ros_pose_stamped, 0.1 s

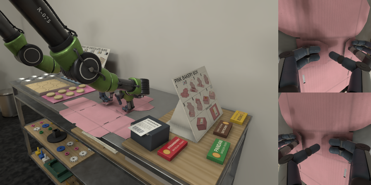R 622 -42 20, 14 46 -88, 11 -89 -45, 20, tips 0 -19 130, 12 18 130, -12 17 130. L 617 62 23, 16 -46 -87, -5 -89 46, 20, tips 0 19 129, 12 -18 130, -12 -18 130. Base. Camera -11 -745 463, 69 63 -35, 68 -73 2
right_pose: {position: {x: 0.6222, y: -0.0421, z: 0.0197}, orientation: {x: -0.968, y: -0.035, z: -0.081, w: 0.235}}
right_gripper: {position: 0.0199}
right_thumb: {thumb_x: 0.0000, thumb_y: -0.0194, thumb_z: 0.1298}
right_index: {index_x: 0.0115, index_y: 0.0180, index_z: 0.1303}
right_middle: {middle_x: -0.0115, middle_y: 0.0171, middle_z: 0.1303}
left_pose: {position: {x: 0.6174, y: 0.0618, z: 0.0226}, orientation: {x: 0.968, y: -0.006, z: 0.084, w: 0.238}}
left_gripper: {position: 0.0199}
left_thumb: {thumb_x: 0.0000, thumb_y: 0.0190, thumb_z: 0.1294}
left_index: {index_x: 0.0115, index_y: -0.0179, index_z: 0.1304}
left_middle: {middle_x: -0.0115, middle_y: -0.0182, middle_z: 0.1303}
base: {forward: 0.0000, left: 0.0000, turn_left: 0.000}

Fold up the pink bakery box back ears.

right_pose: {position: {x: 0.6212, y: -0.0407, z: 0.0157}, orientation: {x: -0.966, y: -0.035, z: -0.082, w: 0.241}}
right_gripper: {position: 0.0214}
right_thumb: {thumb_x: 0.0000, thumb_y: -0.0192, thumb_z: 0.1300}
right_index: {index_x: 0.0115, index_y: 0.0169, index_z: 0.1301}
right_middle: {middle_x: -0.0115, middle_y: 0.0204, middle_z: 0.1319}
left_pose: {position: {x: 0.6175, y: 0.0604, z: 0.0150}, orientation: {x: 0.967, y: -0.007, z: 0.085, w: 0.239}}
left_thumb: {thumb_x: 0.0000, thumb_y: 0.0193, thumb_z: 0.1296}
left_index: {index_x: 0.0115, index_y: -0.0177, index_z: 0.1306}
left_middle: {middle_x: -0.0115, middle_y: -0.0184, middle_z: 0.1303}
base: {forward: 0.0001, left: 0.0001, turn_left: 0.000}
